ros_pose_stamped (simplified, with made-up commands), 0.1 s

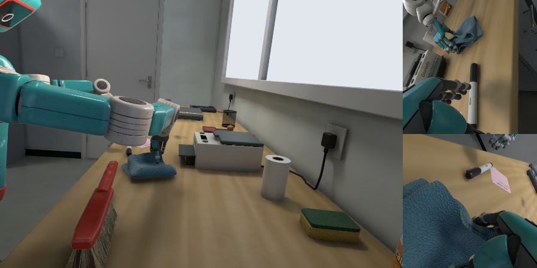R 424 -134 35, -7 -11 -99, 50 86 -13, 55, tips 10 -2 82, 14 62 83, 3 64 82, -8 64 81, -19 66 69. L 440 125 63, 0 0 -100, -9 100 0, 63, tips 10 8 81, 14 -68 82, 3 -70 83, -9 -70 81, -18 -67 68. Camera -61 -677 287, 77 60 -22, 63 -77 9
right_pose: {position: {x: 0.4235, y: -0.1343, z: 0.0347}, orientation: {x: -0.262, y: -0.963, z: 0.062, w: 0.019}}
right_gripper: {position: 0.0549}
right_thumb: {thumb_x: 0.0100, thumb_y: -0.0019, thumb_z: 0.0824}
right_index: {index_x: 0.0138, index_y: 0.0620, index_z: 0.0828}
right_middle: {middle_x: 0.0028, middle_y: 0.0637, middle_z: 0.0825}
right_ring: {ring_x: -0.0082, ring_y: 0.0641, ring_z: 0.0807}
right_little: {little_x: -0.0186, little_y: 0.0656, little_z: 0.0693}
left_pose: {position: {x: 0.4402, y: 0.1248, z: 0.0627}, orientation: {x: 0.044, y: -0.999, z: 0.002, w: 0.000}}
left_gripper: {position: 0.0634}
left_thumb: {thumb_x: 0.0099, thumb_y: 0.0080, thumb_z: 0.0812}
left_index: {index_x: 0.0140, index_y: -0.0683, index_z: 0.0825}
left_middle: {middle_x: 0.0028, middle_y: -0.0698, middle_z: 0.0826}
left_ring: {ring_x: -0.0085, ring_y: -0.0699, ring_z: 0.0805}
left_little: {little_x: -0.0185, little_y: -0.0671, little_z: 0.0682}

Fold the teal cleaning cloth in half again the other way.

right_pose: {position: {x: 0.4245, y: -0.1327, z: 0.0349}, orientation: {x: -0.262, y: -0.963, z: 0.062, w: 0.019}}
right_gripper: {position: 0.0480}
right_thumb: {thumb_x: 0.0100, thumb_y: 0.0021, thumb_z: 0.0824}
right_index: {index_x: 0.0138, index_y: 0.0570, index_z: 0.0828}
right_middle: {middle_x: 0.0028, middle_y: 0.0587, middle_z: 0.0825}
right_ring: {ring_x: -0.0082, ring_y: 0.0601, ring_z: 0.0807}
right_little: {little_x: -0.0186, little_y: 0.0626, little_z: 0.0713}
left_pose: {position: {x: 0.4402, y: 0.1249, z: 0.0626}, orientation: {x: 0.044, y: -0.999, z: 0.002, w: 0.000}}
left_thumb: {thumb_x: 0.0100, thumb_y: 0.0074, thumb_z: 0.0813}
left_index: {index_x: 0.0139, index_y: -0.0697, index_z: 0.0825}
left_middle: {middle_x: 0.0028, middle_y: -0.0699, middle_z: 0.0826}
left_ring: {ring_x: -0.0085, ring_y: -0.0702, ring_z: 0.0804}
left_little: {little_x: -0.0184, little_y: -0.0672, little_z: 0.0681}
